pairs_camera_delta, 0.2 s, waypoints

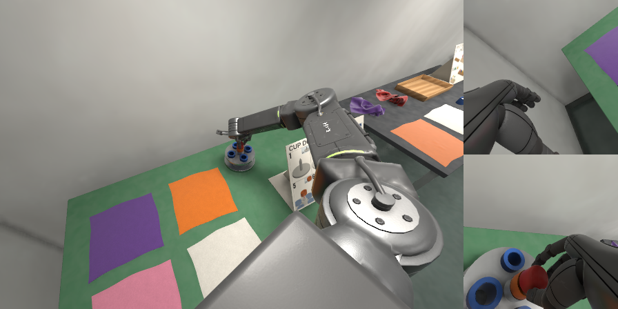R 43 -48 856, 1 67 74, 34 -70 63, 19, tips 11 23 104, 22 58 106, -1 52 103, -8 37 47, -18 35 43. L -535 396 273, 0 67 74, 64 57 -51, 81, tips 13 10 103, 18 -89 104, 3 -90 105, -11 -90 102, -24 -88 86. Base. Head -40 48. Camera 1578, 0 -67 -74

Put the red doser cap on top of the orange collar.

R: position x=-1 y=+2 z=+4 rotation rx=-0.1 ry=-0.1 rz=+0.1 grip=-15 thumb thumb_x=+9 thumb_y=+40 thumb_z=-23 index index_x=-5 index_y=-29 index_z=-13 middle middle_x=+5 middle_y=-16 middle_z=-9 ring ring_x=+0 ring_y=+0 ring_z=+0 little little_x=+1 little_y=-1 little_z=+1 | L: position x=-1 y=+0 z=+1 rotation rx=-0.1 ry=+0.0 rz=+0.0 | base forward=+0 left=+0 turn_left=+0.0
